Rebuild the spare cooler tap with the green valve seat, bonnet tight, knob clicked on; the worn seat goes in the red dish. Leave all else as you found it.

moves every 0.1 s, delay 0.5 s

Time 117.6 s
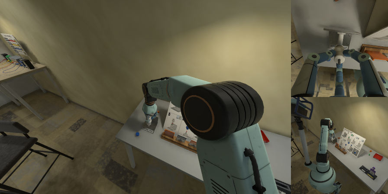C540 R506638355500600500569500428022t500481647i516509646m483509647e535536283

R501500500500450500500
R501500500500450500500
R501500500500449500500
R501500500500448500500
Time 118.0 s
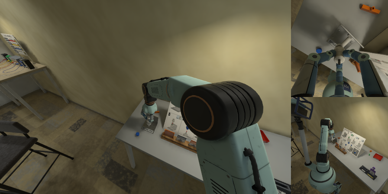C540 R506637355500600500599500488021t500481647i515509646m483509647e535536283

R501500500500449500500
R501500500500449500500
R501499500500449500500
R501500500500449500500
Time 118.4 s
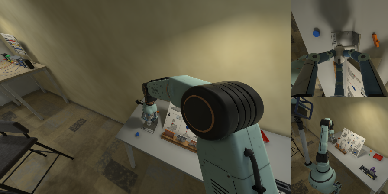C540 R506637355500600500579500562021t500481647i516509646m483509647e535536283

R501500501500448500500i486490491m515491492
R501500501500449500500
R501500501500449500500
R501500501500449500500
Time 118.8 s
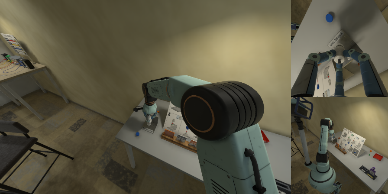C540 R506637355500600500512500599021t500481647i516509646m484509647e535536283

R501499501500449500500
R501499501500449500500
R501499501500449501500
R500498500500449501500
